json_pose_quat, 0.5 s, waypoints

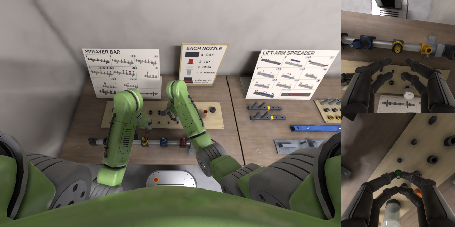R 460 -24 53, 0 0 -100, 77 64 0, 7, tips 18 -11 146, 18 12 146, -18 6 143, -18 -6 144. L 342 141 145, 0 1 -100, -7 100 1, 27, tips 18 22 147, 18 -21 146, -18 -21 146, -18 20 146. Base. Head 0 63. Camera 95 1 802, 45 0 -89, 0 -100 0
{"right": {"position": [0.460, -0.024, 0.053], "rotation": [0.001, 0.423, 0.906, 0.002], "gripper": 0.007, "thumb": [0.018, -0.011, 0.146], "index": [0.018, 0.012, 0.146], "middle": [-0.018, 0.006, 0.143], "ring": [-0.018, -0.006, 0.144]}, "left": {"position": [0.342, 0.141, 0.145], "rotation": [0.002, 0.037, -0.999, -0.003], "gripper": 0.027, "thumb": [0.018, 0.022, 0.147], "index": [0.018, -0.021, 0.146], "middle": [-0.018, -0.021, 0.146], "ring": [-0.018, 0.020, 0.146]}, "base": [0.000, 0.000, 0.000], "head": [0.001, 1.101]}

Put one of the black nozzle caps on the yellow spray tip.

{"right": {"position": [0.403, -0.094, 0.102], "rotation": [-0.001, 0.389, 0.921, 0.000], "gripper": 0.000, "thumb": [0.018, -0.003, 0.143], "index": [0.018, 0.001, 0.141], "middle": [-0.018, 0.000, 0.141], "ring": [-0.018, 0.001, 0.141]}, "left": {"position": [0.433, 0.209, 0.134], "rotation": [0.000, 0.305, -0.952, -0.002], "gripper": 0.029, "thumb": [0.018, 0.023, 0.147], "index": [0.018, -0.022, 0.146], "middle": [-0.018, -0.022, 0.146], "ring": [-0.018, 0.023, 0.146]}}
